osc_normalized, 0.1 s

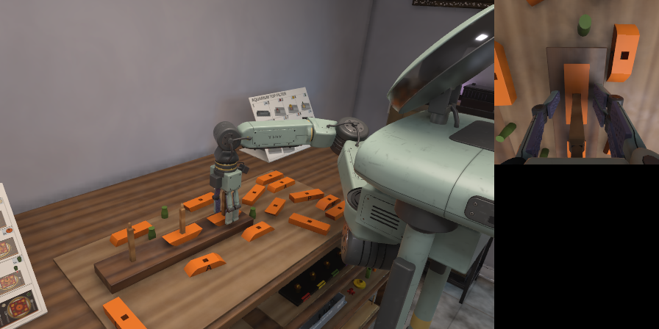R 659 44 67, 0 0 -100, -100 3 0, 58. Base. Camera -35 686 654, 63 -66 -41, -71 -71 6

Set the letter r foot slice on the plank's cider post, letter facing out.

[-0.001, 0.000, 0.009, 0.000, 0.000, 0.000, 0.04, 0.000, 0.000, 0.000]
